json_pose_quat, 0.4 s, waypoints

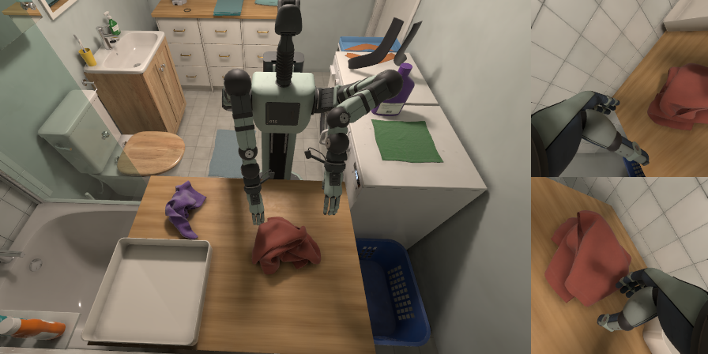R 523 -84 922, -1 -2 -100, 97 24 -1, 52, tips 13 7 105, 18 72 105, 3 72 105, -10 73 102. L 543 148 1087, 0 0 -100, -100 0 0, 81, tips 13 10 103, 18 -89 104, 3 -89 105, -11 -90 102. Base. Camera 983 -41 1821, -58 -2 -81, -4 100 0
{"right": {"position": [0.523, -0.084, 0.922], "rotation": [0.003, 0.618, 0.787, -0.008], "gripper": 0.052, "thumb": [0.013, 0.007, 0.105], "index": [0.018, 0.072, 0.105], "middle": [0.003, 0.072, 0.105], "ring": [-0.010, 0.073, 0.102]}, "left": {"position": [0.543, 0.148, 1.087], "rotation": [0.001, 0.707, -0.707, 0.000], "gripper": 0.081, "thumb": [0.013, 0.010, 0.103], "index": [0.018, -0.089, 0.104], "middle": [0.003, -0.089, 0.105], "ring": [-0.011, -0.090, 0.102]}, "base": [0.000, 0.000, 0.000]}

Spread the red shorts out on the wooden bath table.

{"right": {"position": [0.525, -0.077, 0.910], "rotation": [0.003, 0.616, 0.787, -0.006], "index": [0.018, 0.072, 0.106]}, "left": {"position": [0.543, 0.147, 1.087]}}
